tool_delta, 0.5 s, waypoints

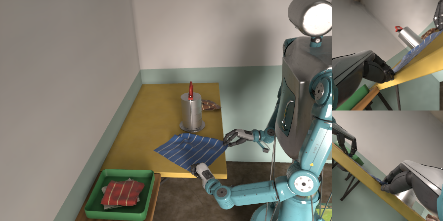R 242 856 1147, -83 56 -1, -56 -83 -1, 0, tips 15 37 125, 21 53 126, 4 50 126. L 66 854 946, -37 64 67, 31 77 -56, 0, tips 14 -38 125, 22 -51 126, 4 -49 126. Base. Camera 865, -4 48 87, 100 8 0

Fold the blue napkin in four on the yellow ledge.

R500499500500500500500t502521493i498486495m501491496 L500499501500500500501t502490497i499508497m500502498 B500500500
